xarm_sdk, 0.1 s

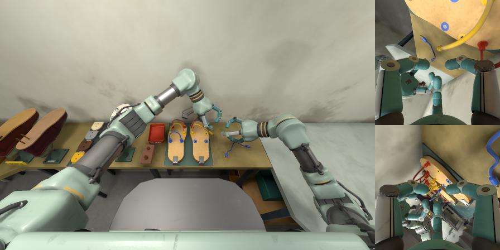R 471 -182 108, 40 68 -61, -91 22 -36, 37, tips 0 -27 133, 23 13 132, -23 13 132. L 500 -122 126, -29 -49 -82, 59 59 -56, 34, tips 0 25 133, 21 -12 133, -21 -13 132. Base. Head 0 49. Camera 104 -3 582, 66 0 -75, 0 -100 0
right.set_servo_cartesian([471.4, -181.7, 108.2, -149.4, 44.9, -80.6])
right.set_gripper_position(220)
right.move_thumb(0.0, -26.8, 132.5)
right.move_index(23.0, 12.7, 132.1)
right.move_middle(-22.6, 13.1, 132.4)
left.set_servo_cartesian([499.8, -121.8, 126.4, -145.8, 7.1, 139.8])
left.set_gripper_position(201)
left.move_thumb(0.0, 24.7, 132.5)
left.move_index(21.4, -12.4, 132.7)
left.move_middle(-21.4, -12.6, 132.3)
base.move(0.0, 0.0, 0.0)
head.move(0.0, 48.7)

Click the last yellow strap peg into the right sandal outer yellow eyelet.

right.set_servo_cartesian([472.0, -181.2, 107.9, -149.4, 44.9, -80.7])
right.move_thumb(0.0, -26.7, 132.5)
right.move_index(23.1, 12.7, 132.0)
right.move_middle(-22.8, 13.3, 132.5)
left.set_servo_cartesian([494.0, -115.9, 100.8, -145.6, 7.0, 138.3])
left.set_gripper_position(203)
left.move_thumb(0.0, 25.0, 132.6)
left.move_index(21.7, -12.4, 132.6)
left.move_middle(-21.7, -12.6, 132.3)
base.move(-0.1, -0.1, 0.0)
